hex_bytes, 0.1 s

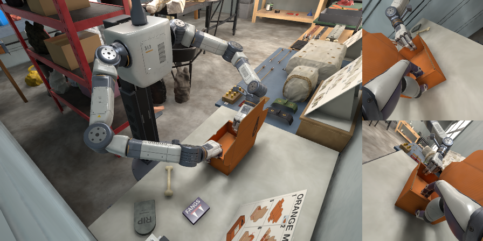R 105 728 593, 25 95 18, 67 -31 68, 33, tips 15 22 124, 23 70 125, 6 70 124, -10 43 53, -22 42 52. L 253 726 761, -4 100 -6, 63 7 77, 4, tips 15 -37 123, 23 -56 124, 7 -57 123, -10 -43 55, -22 -41 51. Base. Camera 1555, -3 65 76, 100 5 0

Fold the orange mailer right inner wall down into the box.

80080080080080080097B8007ED8028008008008008008008007F284A80D7E6826800800800800800800FFF800800800800800800800800800800800800800800800800800800
